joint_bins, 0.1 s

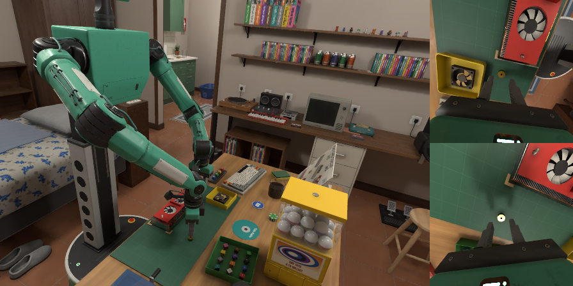R joints 74 21 -124 73 -94 48 -153, 598 -156 62, 0 0 -100, -52 86 0, 36. L joints 28 24 -60 93 36 -87 146, 488 104 70, 1 0 -100, -100 -4 -1, 36. Torso joints 847. Camera 963 -807 773, -38 83 -41, 89 45 8

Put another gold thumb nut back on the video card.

124 126 128 123 128 126 126 83 127 126 127 122 127 133 124 83 128
